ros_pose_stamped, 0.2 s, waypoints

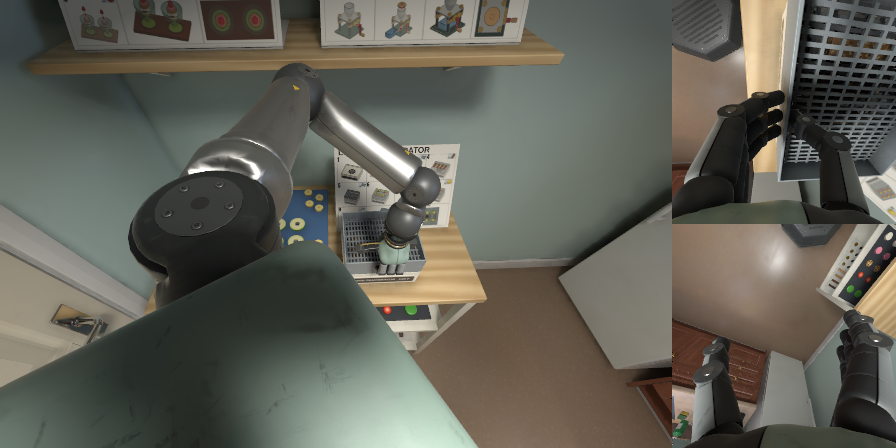R 489 -273 459, 0 0 -100, 0 100 0, 126, tips 0 -75 145, 23 74 147, 0 74 147, -23 74 147. L 406 294 134, 5 9 -99, 48 87 10, 2, tips 0 11 145, 23 -8 147, 0 -9 146, -23 -9 146. Base. Head 58 52. Camera 95 64 783, 33 52 -79, 85 -53 0
right_pose: {position: {x: 0.4894, y: -0.2726, z: 0.4590}, orientation: {x: 0.000, y: -1.000, z: 0.000, w: 0.001}}
right_gripper: {position: 0.1261}
right_thumb: {thumb_x: 0.0000, thumb_y: -0.0753, thumb_z: 0.1451}
right_index: {index_x: 0.0230, index_y: 0.0736, index_z: 0.1467}
right_middle: {middle_x: 0.0000, middle_y: 0.0736, middle_z: 0.1467}
right_ring: {ring_x: -0.0230, ring_y: 0.0736, ring_z: 0.1467}
left_pose: {position: {x: 0.4057, y: 0.2941, z: 0.1342}, orientation: {x: 0.251, y: 0.967, z: 0.049, w: 0.012}}
left_gripper: {position: 0.0022}
left_thumb: {thumb_x: 0.0000, thumb_y: 0.0114, thumb_z: 0.1450}
left_index: {index_x: 0.0230, index_y: -0.0082, index_z: 0.1469}
left_middle: {middle_x: 0.0000, middle_y: -0.0085, middle_z: 0.1462}
left_ring: {ring_x: -0.0230, ring_y: -0.0087, ring_z: 0.1458}
base: {forward: 0.0000, left: 0.0000, turn_left: 0.000}
head: {pan: 1.008, tilt: 0.910}

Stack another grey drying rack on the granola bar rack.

right_pose: {position: {x: 0.4896, y: -0.2725, z: 0.4590}, orientation: {x: 0.000, y: -1.000, z: 0.000, w: 0.001}}
left_pose: {position: {x: 0.4054, y: 0.2939, z: 0.1335}, orientation: {x: 0.251, y: 0.967, z: 0.050, w: 0.012}}
left_gripper: {position: 0.0057}
left_thumb: {thumb_x: 0.0000, thumb_y: 0.0134, thumb_z: 0.1450}
left_index: {index_x: 0.0230, index_y: -0.0112, index_z: 0.1469}
left_middle: {middle_x: 0.0000, middle_y: -0.0115, middle_z: 0.1462}
left_ring: {ring_x: -0.0230, ring_y: -0.0117, ring_z: 0.1458}
